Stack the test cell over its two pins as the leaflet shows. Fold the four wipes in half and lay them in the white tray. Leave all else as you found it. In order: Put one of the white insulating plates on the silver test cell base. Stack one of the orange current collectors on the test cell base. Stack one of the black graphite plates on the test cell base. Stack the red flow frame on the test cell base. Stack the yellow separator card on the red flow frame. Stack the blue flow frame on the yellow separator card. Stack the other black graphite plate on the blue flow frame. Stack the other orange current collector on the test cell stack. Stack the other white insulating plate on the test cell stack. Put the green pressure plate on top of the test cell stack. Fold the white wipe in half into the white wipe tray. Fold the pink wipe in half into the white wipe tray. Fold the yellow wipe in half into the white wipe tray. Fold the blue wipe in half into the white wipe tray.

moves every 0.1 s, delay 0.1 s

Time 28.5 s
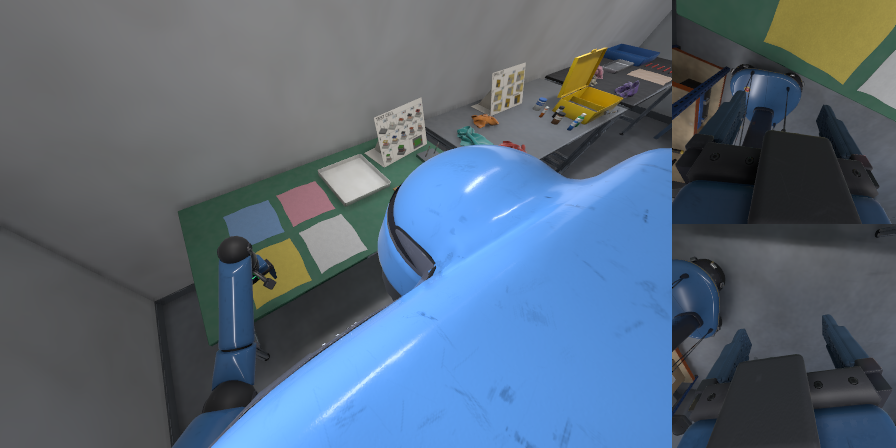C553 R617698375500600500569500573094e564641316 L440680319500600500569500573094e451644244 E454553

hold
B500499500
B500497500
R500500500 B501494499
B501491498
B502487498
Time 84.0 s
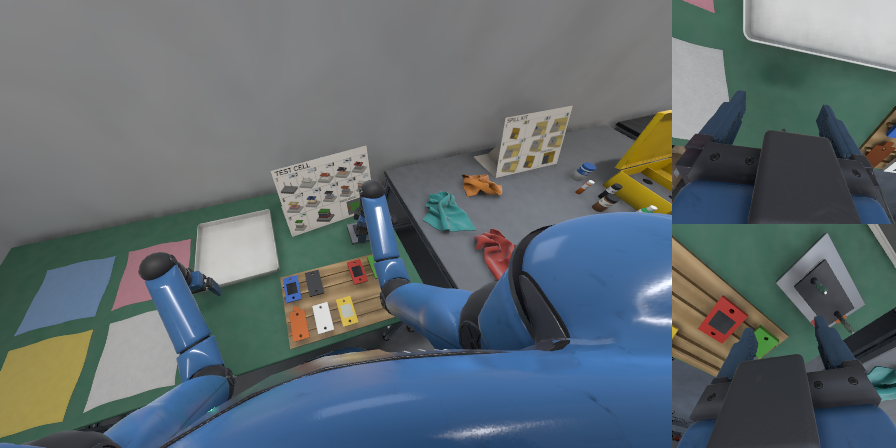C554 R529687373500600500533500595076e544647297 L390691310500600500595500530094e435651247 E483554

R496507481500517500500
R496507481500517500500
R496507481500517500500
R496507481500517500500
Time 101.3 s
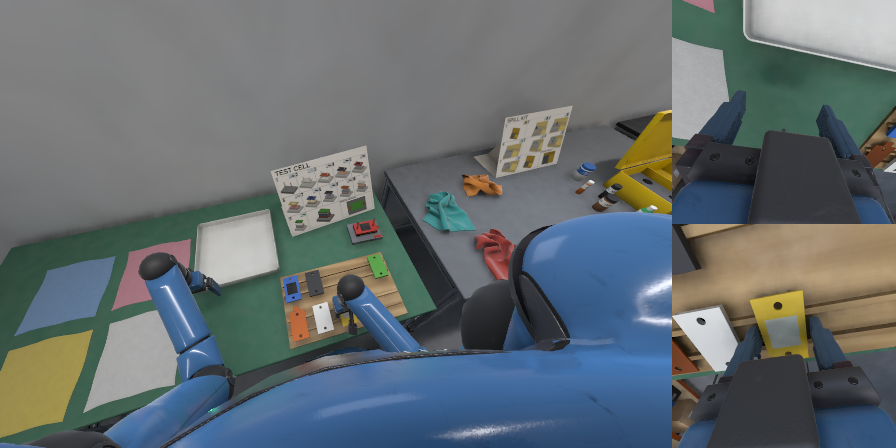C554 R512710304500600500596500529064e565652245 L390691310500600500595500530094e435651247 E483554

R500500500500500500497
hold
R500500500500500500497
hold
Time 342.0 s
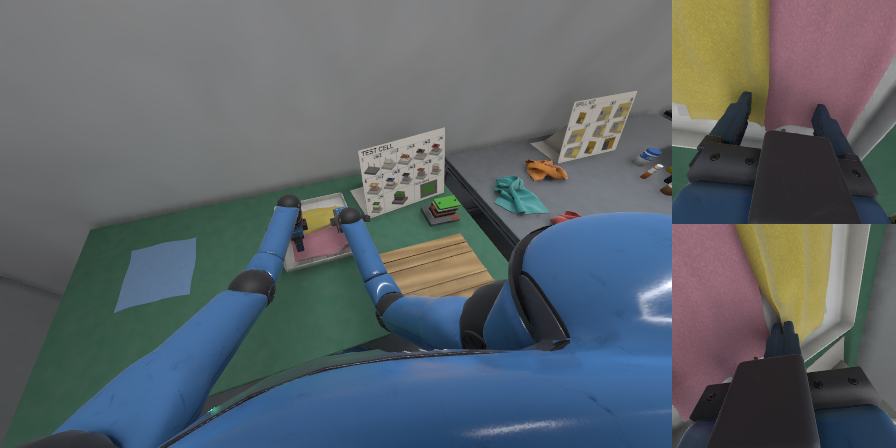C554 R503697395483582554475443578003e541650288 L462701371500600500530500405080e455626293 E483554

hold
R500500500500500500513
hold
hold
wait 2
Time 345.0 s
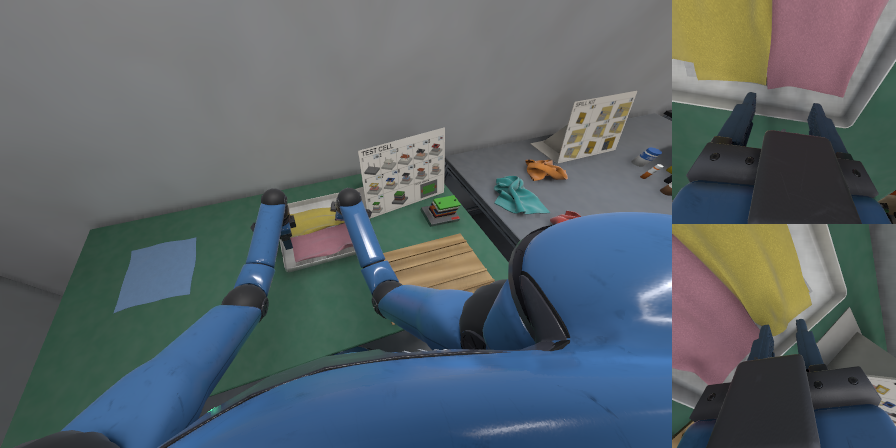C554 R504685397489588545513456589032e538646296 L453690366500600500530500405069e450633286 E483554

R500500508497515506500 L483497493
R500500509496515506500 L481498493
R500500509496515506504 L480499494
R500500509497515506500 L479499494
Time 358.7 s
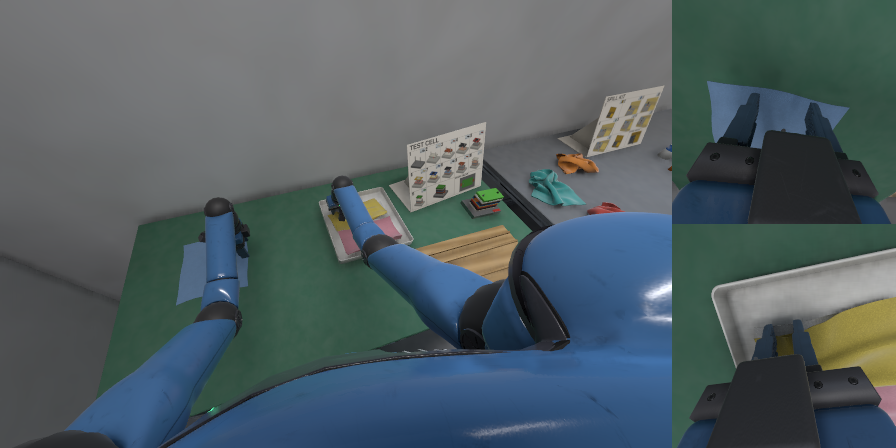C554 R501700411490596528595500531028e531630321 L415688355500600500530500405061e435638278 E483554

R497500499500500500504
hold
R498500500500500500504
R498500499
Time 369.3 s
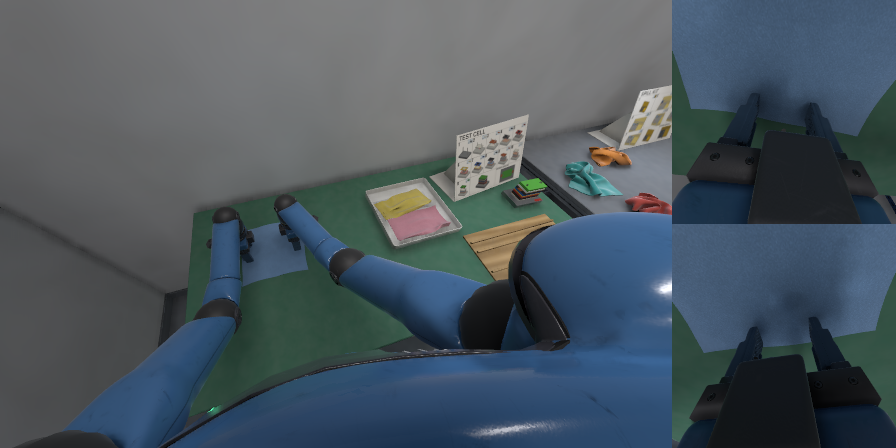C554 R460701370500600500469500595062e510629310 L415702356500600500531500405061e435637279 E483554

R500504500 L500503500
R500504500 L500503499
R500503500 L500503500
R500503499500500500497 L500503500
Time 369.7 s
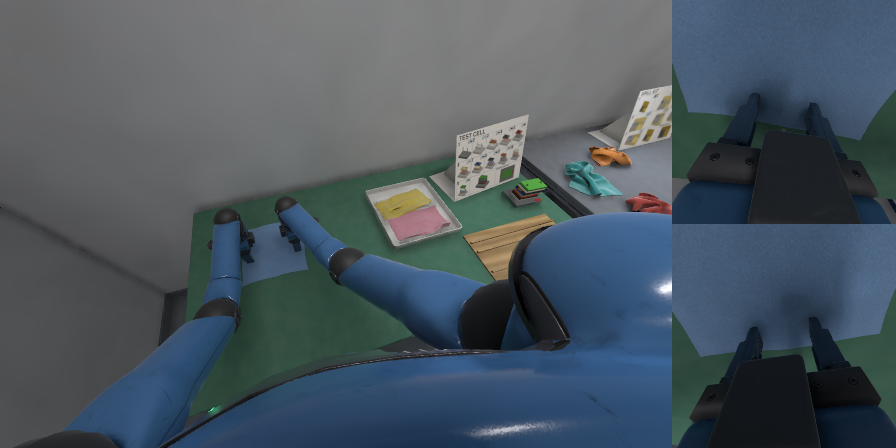C554 R460703370500600500469500595062e510629310 L414703356500600500531500405061e435637279 E483554

L500503500
hold
R500503500500500500496
hold
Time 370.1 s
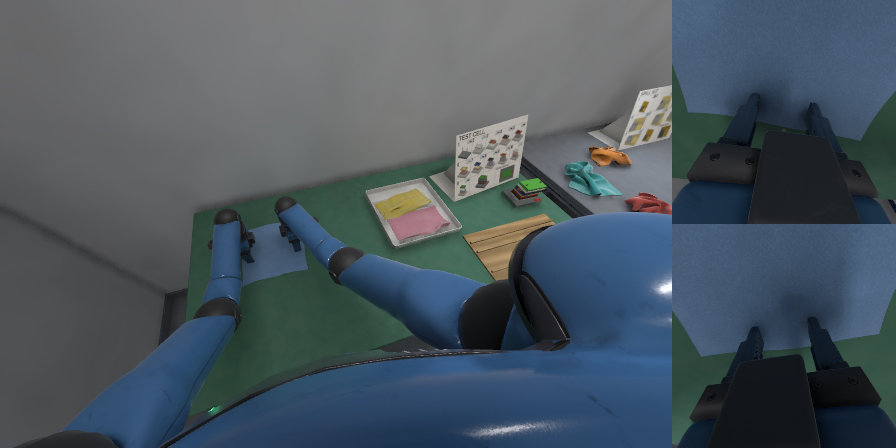C554 R460703370500600500469500595058e510628311 L414703357500600500531500405061e434637280 E483554

hold
R500503501500500501503
hold
R500503501500500500500
hold
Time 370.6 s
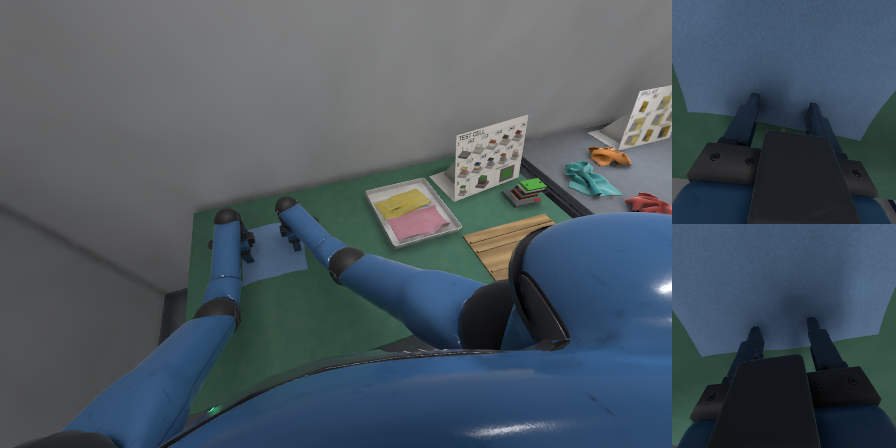C554 R460703370500600500469500595058e510629311 L414703357500600500531500405061e434637280 E483554

hold
R500503500500500500494 L500503500500500500494
hold
L500503500500500500494
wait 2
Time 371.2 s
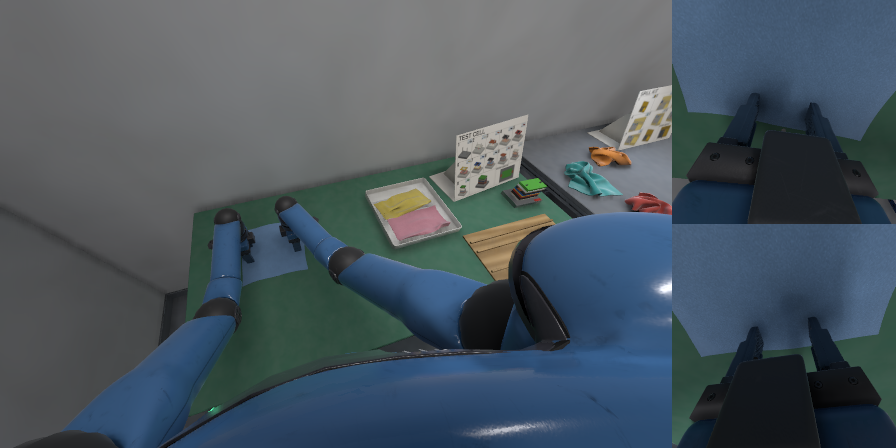C554 R460703371500600500469500595056e510628311 L414703357500600500531500405060e434637280 E483554

hold
R500504500500500500496 L500503500500500500496
hold
hold
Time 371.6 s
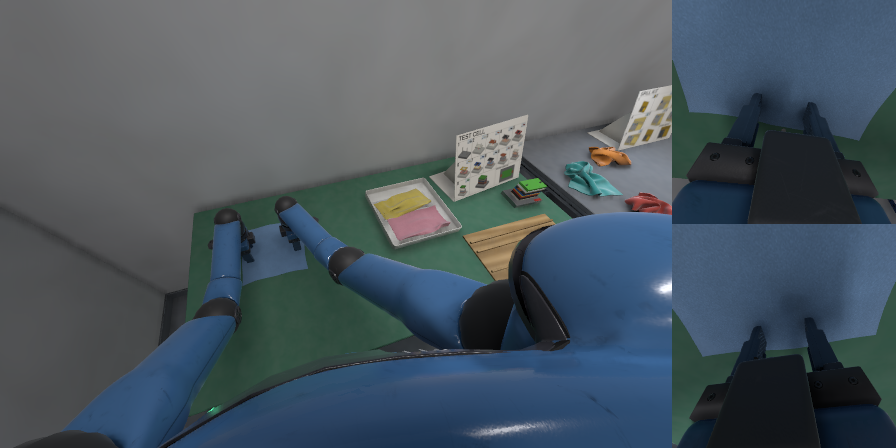C554 R460703371500600500469500595052e510628311 L414703357499600500531500405056e435637280 E483554

hold
hold
hold
R500504500500500501495 L499503500500500499495
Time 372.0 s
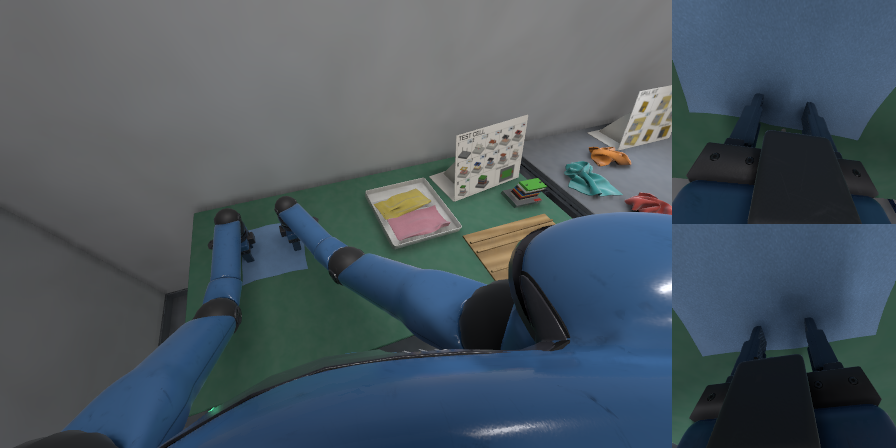C554 R460703371500600500469500595052e510628311 L414703357499600500531500405052e435637280 E483554

hold
hold
hold
R500504501500500500496 L500504500500500500496
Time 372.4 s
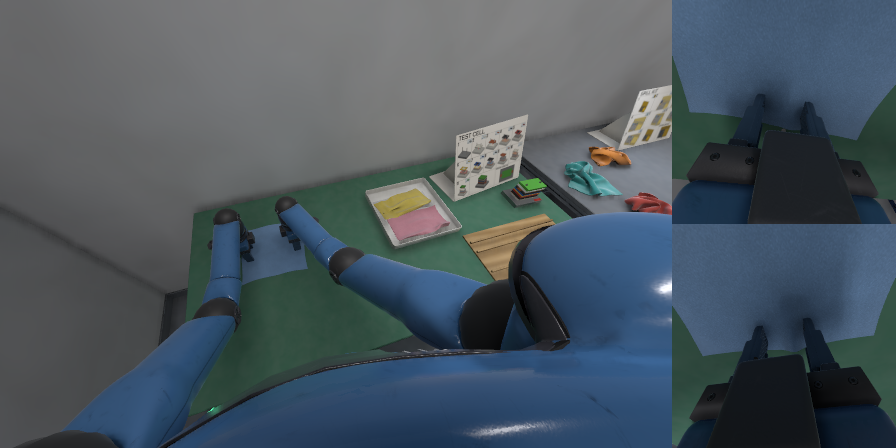C554 R460703370500600500469500595048e510629311 L414703357500600500531500405048e434637280 E483554

hold
hold
hold
R499504501500500500495 L499504501499500500495
hold
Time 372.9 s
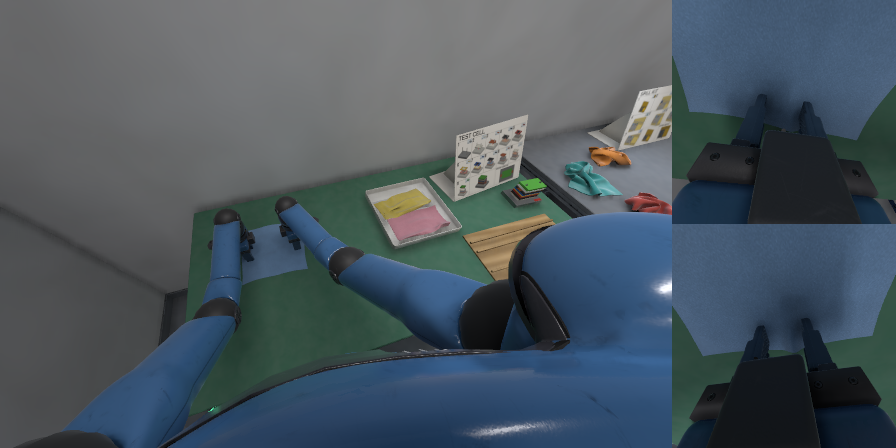C554 R460703371500600500469500595044e510628311 L414703357500600500531500405044e434637280 E483554

L500504500500500500500
hold
hold
hold
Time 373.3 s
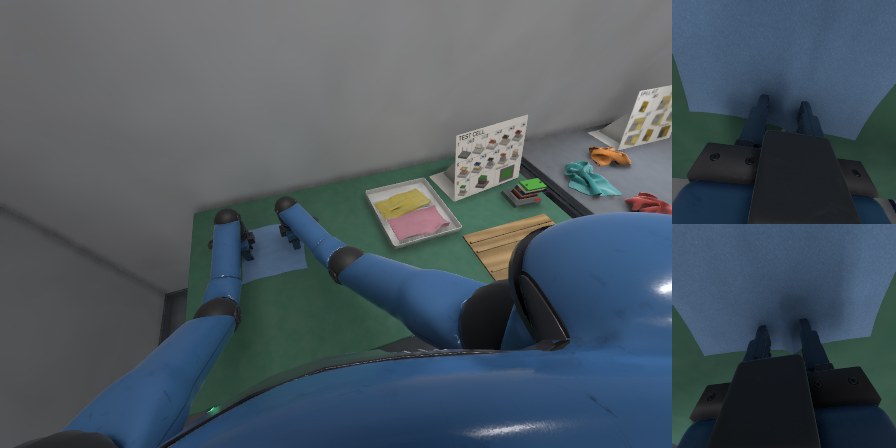C554 R460703371500600500470500595040e509628311 L414703357500600500531500405039e434637280 E483554

R500503500 L500503500500500500503
L500501500
R500501500 L500497500
R500499500 L500493500
R500497500 L499491501
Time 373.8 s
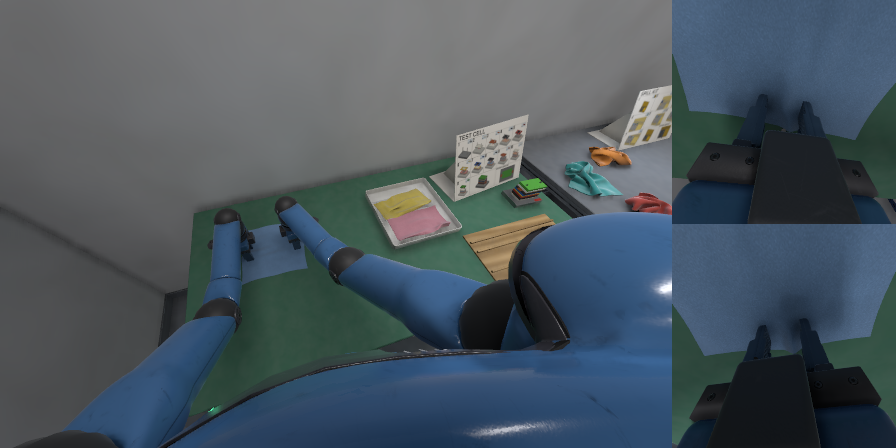C554 R460703370500600500470500595040e510629310 L415703356500600500531500405042e435637280 E483554

R500496501500500500493 L500491500500500500497
R499496501500500500495 L500493502
R499498502500500500489 L499497503500500500495
R499499503 L498499504
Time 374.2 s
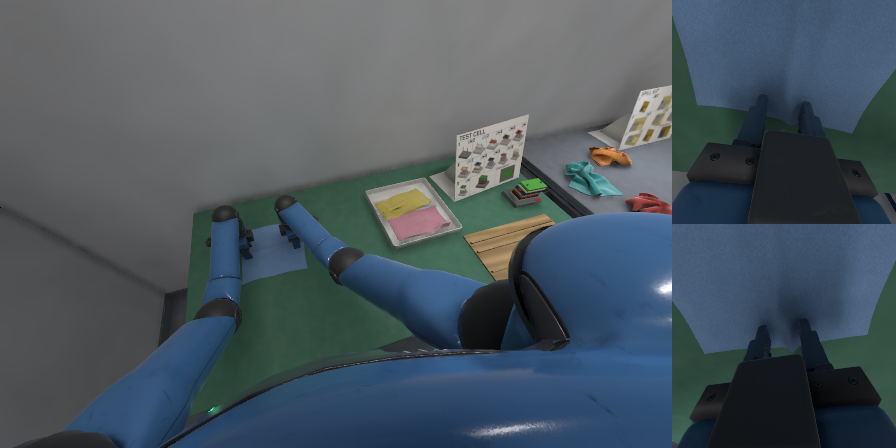C554 R460702370500600500470500595039e510628310 L414699357500600500531500405042e435637280 E483554

R499500504500500500494 L499501504
R499501503 L500503503
R500502501 L500504501
R500502500 L500504500
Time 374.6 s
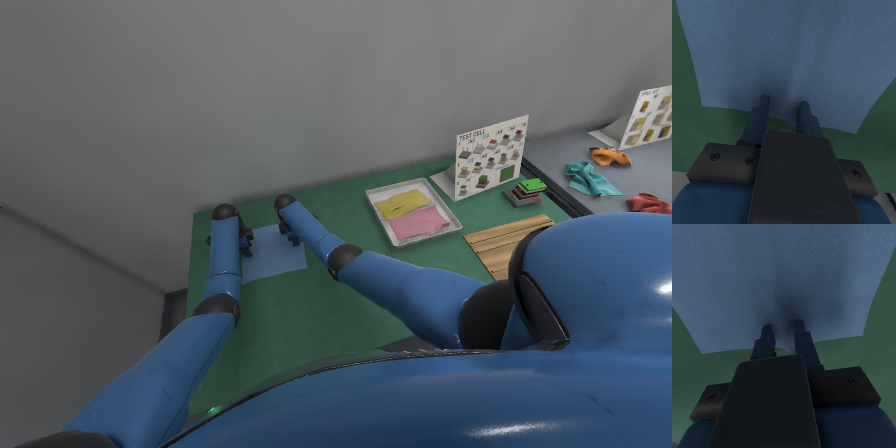C554 R459702372500600499470501595027e509627312 L414700358500600500531500405037e434636281 E483554

R500502500 L500504499
R500502500 L500505500
R500502500 L500505500
R500502500 L500505500
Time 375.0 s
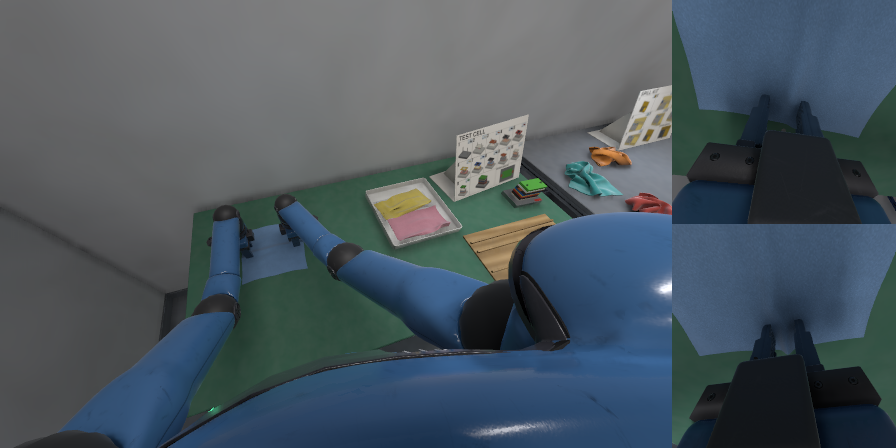C554 R459703372500600499470501595027e509626312 L414702358500600500531500405037e434635282 E483554

R500503500 L500505500
L500503500
L500503500
hold
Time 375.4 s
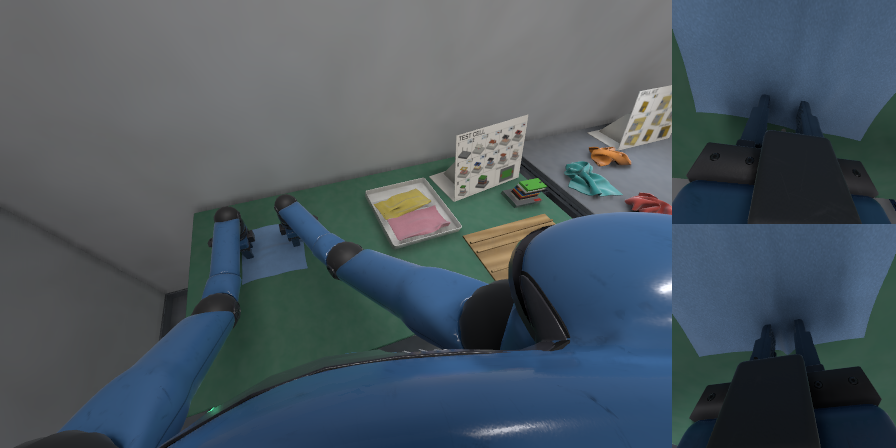C554 R459703372500600500470500595027e508626313 L414703359500600500531500405037e434635282 E483554

hold
R500503500500500500493 L500503500500500500494
hold
hold
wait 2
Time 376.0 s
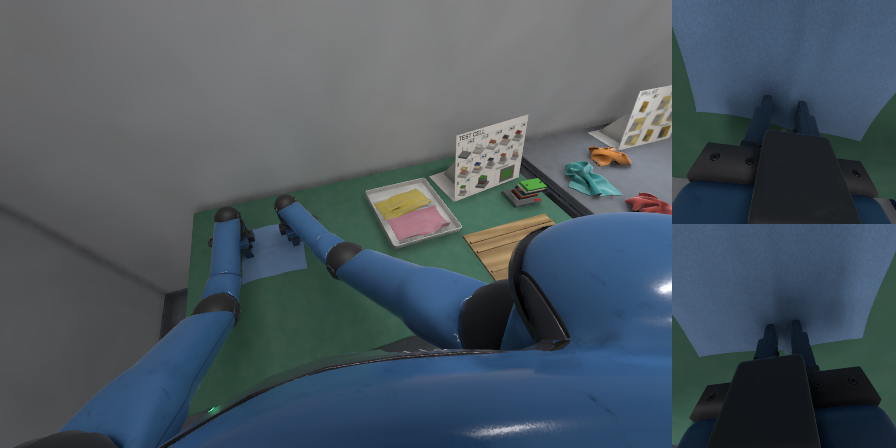C554 R459703372500600500470500595021e508626313 L414703359499600500531500405032e434635282 E483554

hold
R500504500500499501497 L500503500500500499496
hold
R500504500500500500500
hold
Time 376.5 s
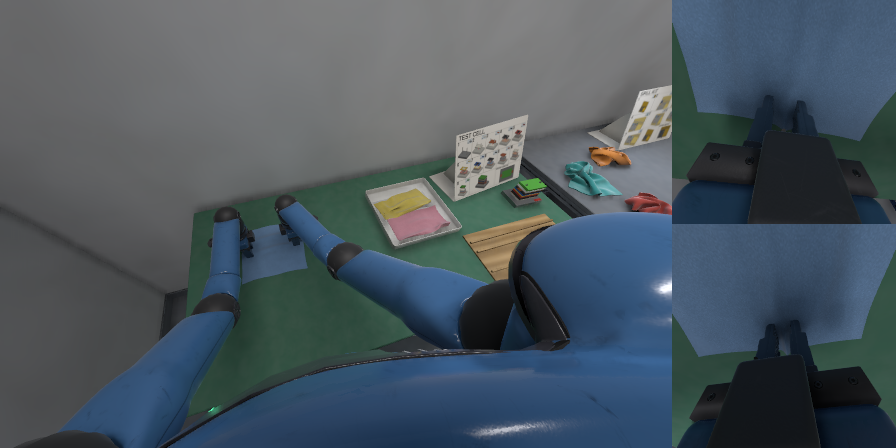C554 R459703372500600500469500595018e509626313 L414703359500600500531500405028e434635282 E483554

R500504500500500500495 L500503500499500500495
hold
hold
hold
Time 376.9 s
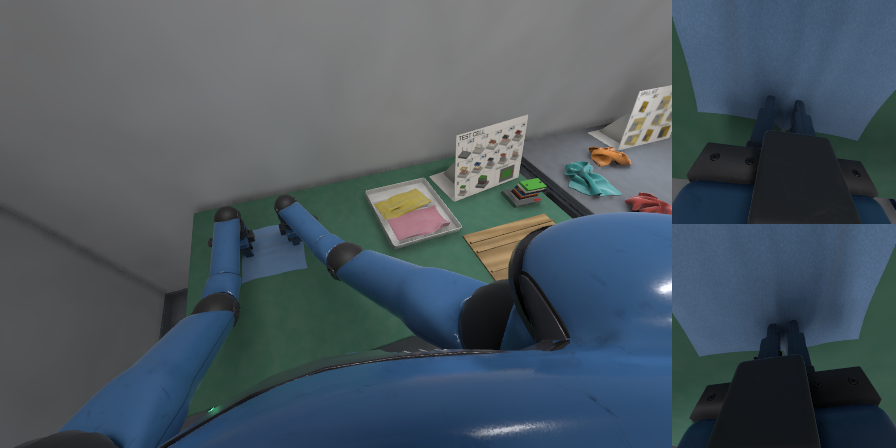C554 R459703372500600500469500595014e508626313 L414703359500600500531500405024e434635283 E483554

R500504500500500500496 L500503500500500500497
hold
hold
hold
L499503500500500499495
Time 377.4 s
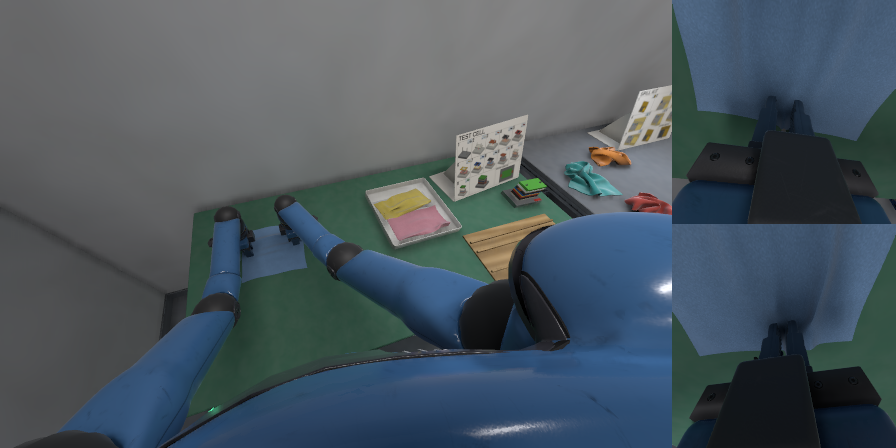C554 R459703372500600500469500595011e508626313 L414703359499600500531500405021e434635283 E483554

hold
hold
hold
L499504500500500500497
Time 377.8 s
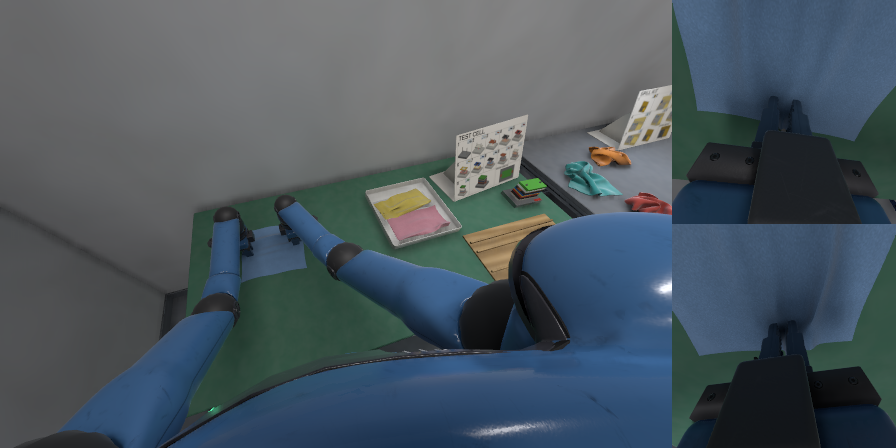C554 R459703372500600500469500595011e508626313 L414703359500600500531500405017e434635282 E483554

hold
hold
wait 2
R499501501 L499501501
hold
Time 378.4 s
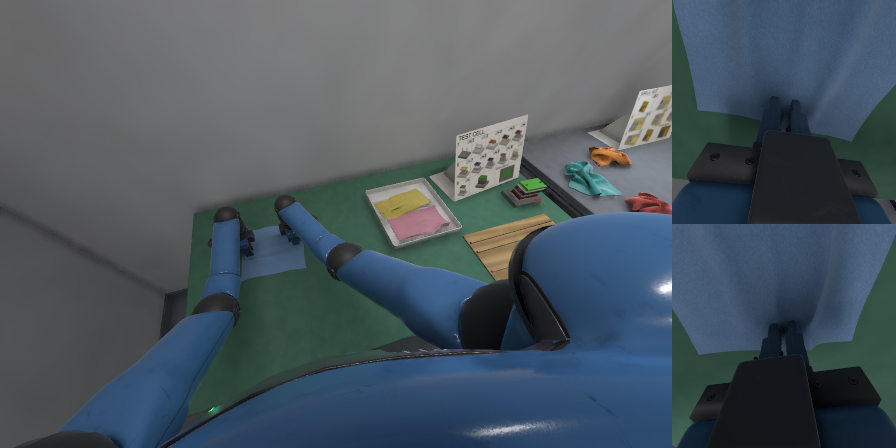C554 R459703372500600500469500595011e508626313 L414703359500600500531500405015e434635282 E483554

hold
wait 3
L500500500
L500499500
L499498500
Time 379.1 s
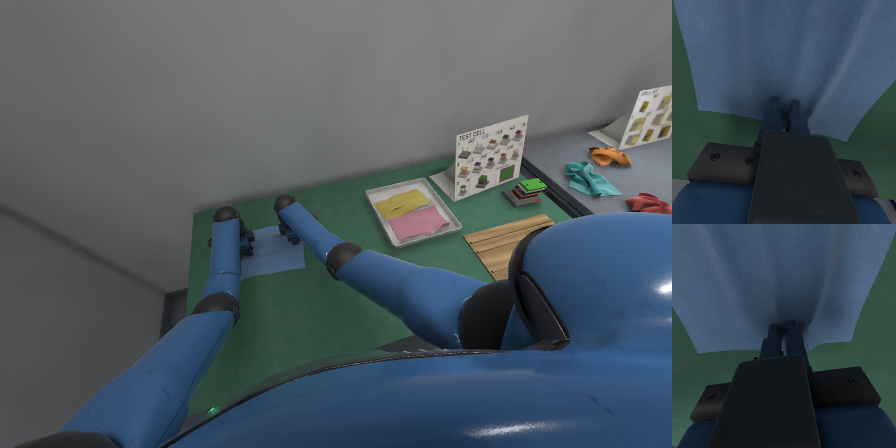C554 R459703372500600500469500595011e508626312 L414703359500600500531500405014e434635282 E483554

R500501500500500500497 L499496501500500500506
L500497502
R500501500500500500497 L500499503500500500511
R500501500500500500497 L499500503
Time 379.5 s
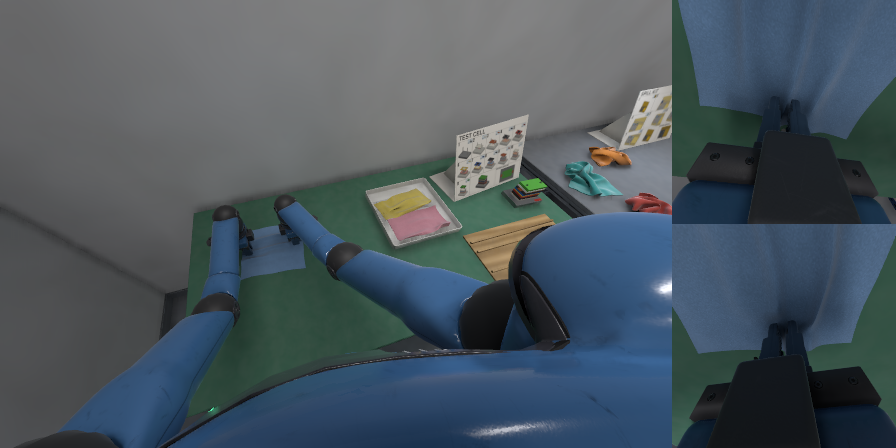C554 R459703372500600500469500595011e509626312 L414702359500600500531500405014e434635282 E483554

R500501500500500500497 L499500503500500500517
L499500503
R501501500500500500504 L499499503500500500505
L499499503
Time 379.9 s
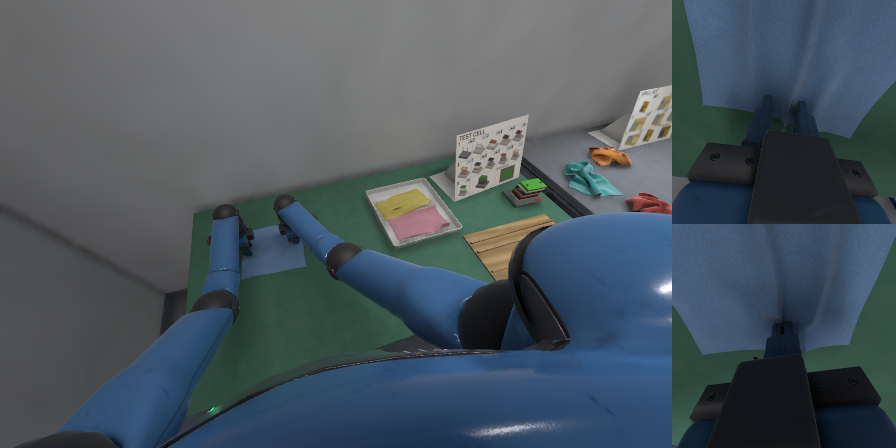C554 R459703372500600500469500595003e509626312 L413702360500600500531500405031e433634284 E483554

R500502500500500500497 L499500503500500501506
L499500503
L500500503
L500502502
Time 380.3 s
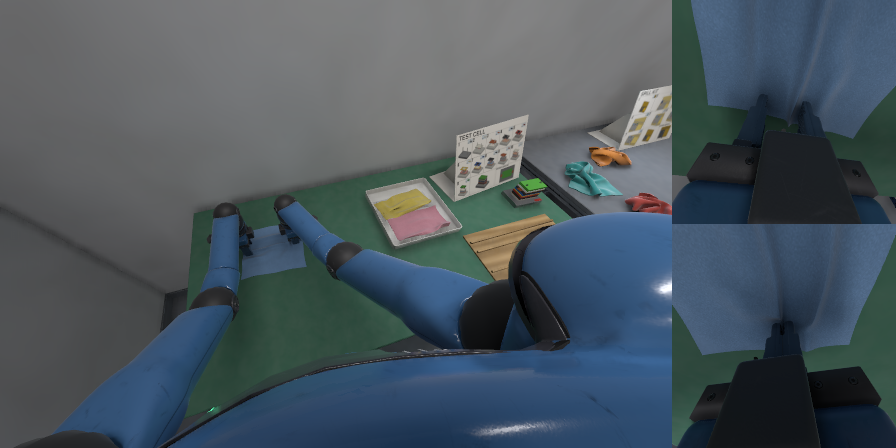C554 R459703372500600500469500595004e508626313 L413702362500600500531500405042e433633285 E483554

L500503501
L499504500
L499504500
L500504501
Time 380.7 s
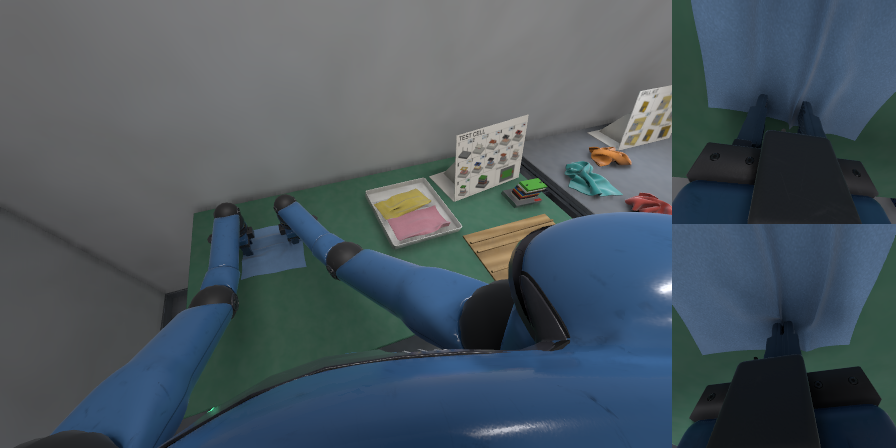C554 R459703372500600500469500595002e508626313 L413703362500600500531500405042e433632286 E483554

L500504500
hold
hold
L499504501500500500496
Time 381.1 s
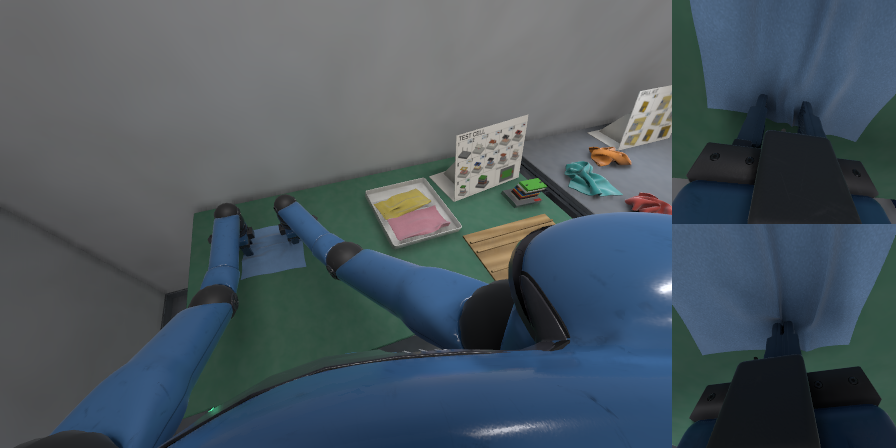C554 R459703372500600500469500595002e508626313 L413703362499600500531500405042e433632286 E483554

L499504502500500500490
L499503502500500500490
L499503503
L499504502
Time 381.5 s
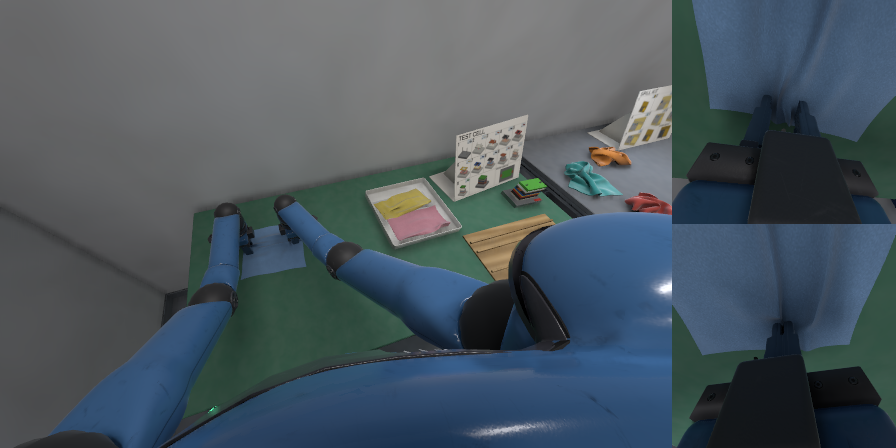C554 R459703372500600500469500595002e508626313 L412703363499600500531500405032e433631287 E483554

L499504502500500500497
L499503503
L499504503500500499497
hold
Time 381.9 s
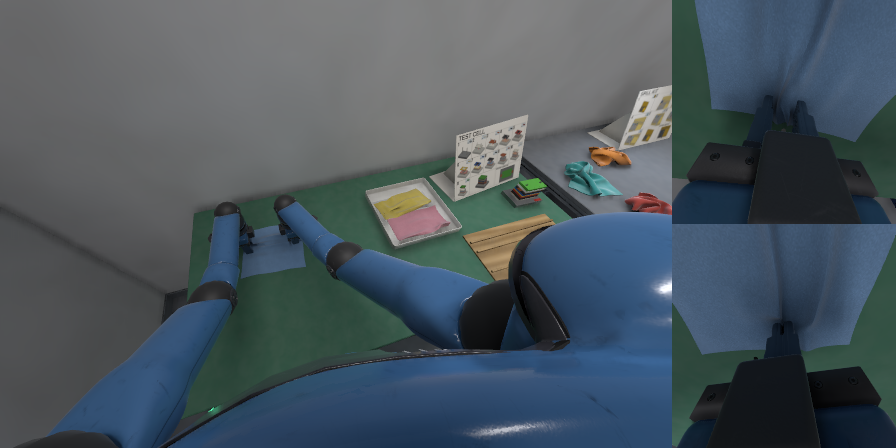C554 R459703373500600500469500595002e508626313 L412703364500600499531500405026e432630288 E483554

L499503502501500500497
L499504503
L499504503500500500497
hold
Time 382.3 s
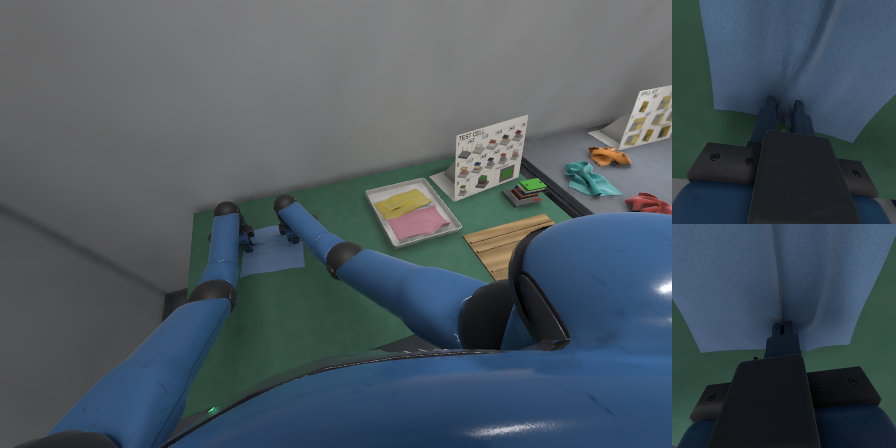C554 R459703373500600500469500595002e508626313 L412703364500600500531500405020e432630289 E483554

L499504503500500500497
hold
L499504503500500500497
hold
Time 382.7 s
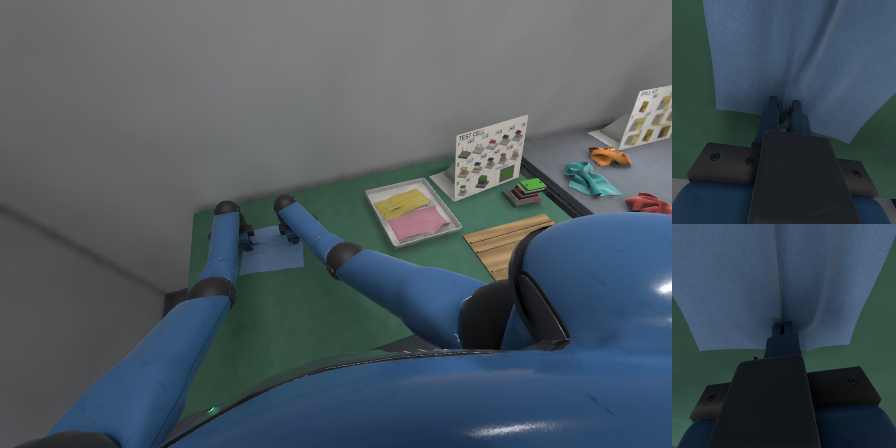C554 R459703373500600500469500595002e508626313 L412703365500600500531500405015e432628290 E483554

L499504503501500500496
hold
L499504503500500500494
L499504503500501500494
